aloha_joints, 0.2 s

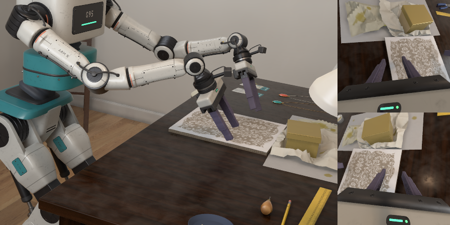R joints 63 3 -33 53 -143 73 27, 725 -51 56, 48 32 -82, 6 -94 -33, 60. L joints 59 18 -18 53 -136 79 5, 727 243 56, 48 -32 -82, -7 -94 33, 60. Torso joints 247. Camera 1155 -1714 676, -35 88 -32, 91 39 10
[1.036, 0.322, -0.322, 0.934, -2.369, 1.371, 0.096, 0.47, 1.095, 0.051, -0.580, 0.918, -2.495, 1.272, 0.467, 0.47, 0.247]

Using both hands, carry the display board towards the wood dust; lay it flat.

[1.010, 0.316, -0.329, 0.922, -2.369, 1.332, 0.087, 0.47, 1.071, 0.044, -0.594, 0.901, -2.506, 1.231, 0.468, 0.47, 0.247]
